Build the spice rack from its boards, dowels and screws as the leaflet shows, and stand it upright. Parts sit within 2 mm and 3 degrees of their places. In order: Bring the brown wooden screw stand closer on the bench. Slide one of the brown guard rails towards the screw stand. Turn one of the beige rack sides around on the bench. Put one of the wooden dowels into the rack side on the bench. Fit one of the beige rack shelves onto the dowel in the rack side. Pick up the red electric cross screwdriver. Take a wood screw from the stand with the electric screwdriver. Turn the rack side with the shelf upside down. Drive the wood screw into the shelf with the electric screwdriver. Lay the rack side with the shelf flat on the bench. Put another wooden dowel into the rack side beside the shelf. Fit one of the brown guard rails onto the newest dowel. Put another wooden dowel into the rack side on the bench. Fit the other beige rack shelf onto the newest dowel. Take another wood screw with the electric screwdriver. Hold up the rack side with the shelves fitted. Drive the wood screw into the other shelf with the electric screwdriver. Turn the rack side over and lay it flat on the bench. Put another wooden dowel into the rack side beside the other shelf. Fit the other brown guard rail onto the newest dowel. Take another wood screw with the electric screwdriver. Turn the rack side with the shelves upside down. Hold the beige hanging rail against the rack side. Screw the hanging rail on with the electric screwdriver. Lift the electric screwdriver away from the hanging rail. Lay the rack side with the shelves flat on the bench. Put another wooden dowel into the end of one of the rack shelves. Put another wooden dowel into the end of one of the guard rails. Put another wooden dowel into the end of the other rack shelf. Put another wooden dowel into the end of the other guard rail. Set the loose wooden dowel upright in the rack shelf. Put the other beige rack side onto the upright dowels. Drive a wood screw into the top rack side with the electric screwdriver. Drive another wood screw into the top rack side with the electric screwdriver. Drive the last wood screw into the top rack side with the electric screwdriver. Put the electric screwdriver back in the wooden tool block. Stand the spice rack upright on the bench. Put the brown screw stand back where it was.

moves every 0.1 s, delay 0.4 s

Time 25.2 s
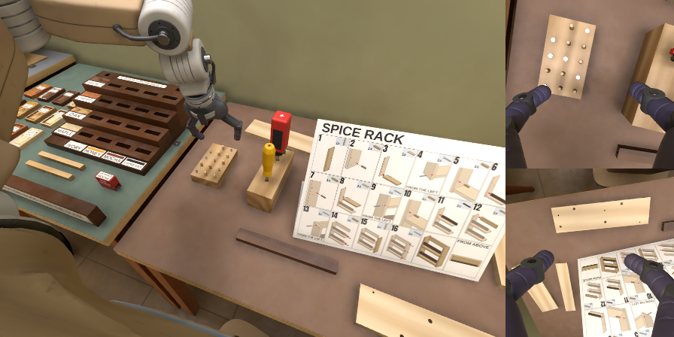C549 R597568262500600500415500552070t500456646i500543647e611491209 L483601368511595529599491495073t500546646i500457647e426520336

L532495456490471497500t500491499i500517497e538488495
L531502457491472497500t500496500i500503500e537492494
L531509457491472497500t500487497i500518495e538497495
L528523460492474498500t500501501i500494501
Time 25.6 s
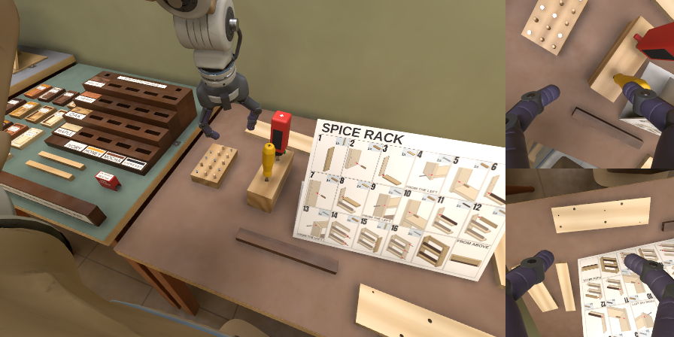C549 R597568262500600500415500552070t500456646i500543647e611491209 L495589352506598521594487533058t500538646i500463647e439505331

L525539465493477499500
L521549470495480499500t500507501
L519553472495481499500
L517551473496483499500
